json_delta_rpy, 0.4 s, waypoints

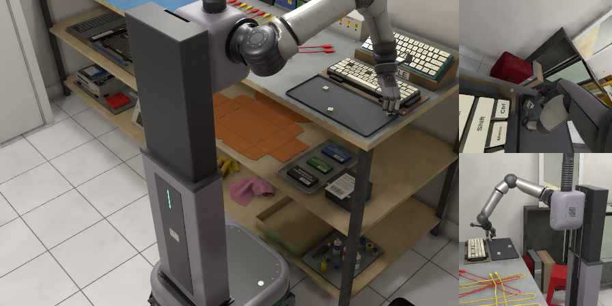R 458 -304 16, 0 0 -100, -60 -80 0, 11, tips 14 23 91, 14 56 92, 6 36 62, -8 34 55. Base. Camera -784 -1043 976, 50 60 -62, 75 -66 -4

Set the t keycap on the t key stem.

{"arm": {"position": {"x": -0.6, "y": 0.1, "z": -9.2}, "rotation": {"roll": 0.0, "pitch": -0.1, "yaw": 0.0}, "grip": 0.05, "thumb": {"thumb_x": 1.0, "thumb_y": 4.0, "thumb_z": 0.0}, "index": {"index_x": 1.0, "index_y": -5.0, "index_z": 0.0}, "middle": {"middle_x": 0.0, "middle_y": 0.1, "middle_z": -0.3}, "ring": {"ring_x": 0.0, "ring_y": 0.0, "ring_z": -0.1}}}
